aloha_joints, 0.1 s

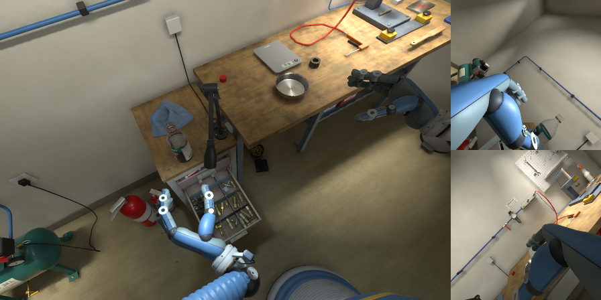R joints 152 44 -15 124 -52 58 71, 698 -400 1034, 62 77 -14, 78 -62 11, 154, tips 26 -17 196, 37 167 198, 7 168 200, -22 168 194. L joints 103 37 38 126 -10 108 35, 726 278 928, 95 -32 -3, -32 -94 -15, 103, tips 27 -12 198, 37 -140 200, 7 -141 200, -22 -142 194. Torso joints 125. Camera 448 236 1599, 46 -20 -87, -49 -87 -6
[1.793, 0.641, 0.664, 2.190, -0.169, 1.878, 0.607, 0.67, 0.027, -0.012, 0.198, 0.037, -0.140, 0.200, 0.007, -0.141, 0.200, -0.022, -0.142, 0.194, 2.661, 0.769, -0.255, 2.173, -0.910, 1.012, 1.247, 1.00, 0.026, -0.017, 0.196, 0.037, 0.167, 0.198, 0.007, 0.168, 0.200, -0.022, 0.168, 0.194, 0.125]

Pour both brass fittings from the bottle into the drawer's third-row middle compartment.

[1.784, 0.537, 0.824, 2.061, 0.124, 1.846, 0.571, 0.68, 0.027, -0.009, 0.198, 0.037, -0.140, 0.200, 0.007, -0.139, 0.200, -0.022, -0.141, 0.194, 2.663, 0.769, -0.256, 2.172, -0.914, 1.010, 1.251, 1.00, 0.026, -0.017, 0.196, 0.037, 0.167, 0.199, 0.007, 0.168, 0.200, -0.022, 0.168, 0.194, 0.124]
